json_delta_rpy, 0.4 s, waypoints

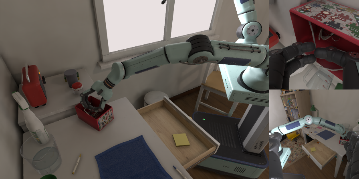R 548 -87 644, -13 97 -21, 98 10 -16, 152, tips 0 -92 177, 15 90 178, -15 90 178. L 924 515 190, 63 33 -70, -77 15 -62, 0, tips 0 12 158, 15 -7 160, -15 -7 160. Camera 491 1065 787, 23 -77 -60, -96 -27 -2

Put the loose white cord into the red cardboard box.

{"right": {"position": {"x": -0.1, "y": 0.4, "z": -0.2}}, "left": {"position": {"x": 5.6, "y": -9.1, "z": -13.6}, "rotation": {"roll": 2.8, "pitch": 0.4, "yaw": -0.9}, "thumb": {"thumb_x": 0.0, "thumb_y": -6.7, "thumb_z": -4.2}, "index": {"index_x": 0.0, "index_y": 5.1, "index_z": -3.0}, "middle": {"middle_x": 0.0, "middle_y": 4.4, "middle_z": -2.6}}}
